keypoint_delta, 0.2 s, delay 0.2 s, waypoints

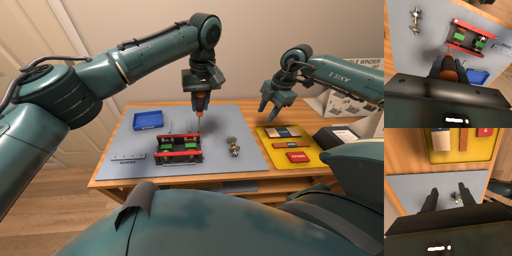R 297 339 395, 0 100 0, 23 0 -97, 50. L 27 271 354, 0 100 0, -99 0 -16, 29. Base. Head -18 47. Camera 498, 0 73 68, 100 0 0

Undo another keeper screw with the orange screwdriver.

R501500501497500499497500499 L500508501528499507472499490 B499500500 E501500
